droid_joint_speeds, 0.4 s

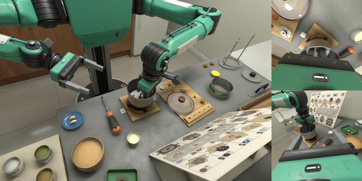R joints 129 72 -137 139 3 -13 -89, 507 -168 183, 63 73 -26, 76 -65 0, 110. L joints 94 21 -92 94 93 -89 -80, 581 26 64, 0 0 -100, 46 -89 0, 15. Torso joints 539. Base. Camera 906 -230 550, -58 35 -74, 46 89 6

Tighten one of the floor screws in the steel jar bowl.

[-0.06, 0.01, 0.03, 0.00, -0.04, -0.01, 0.01, 0.00, 0.05, -0.01, -0.01, 0.00, 0.05, -0.01, 0.51, 0.87, 0.009, 0.000, 0.000, 0.000]
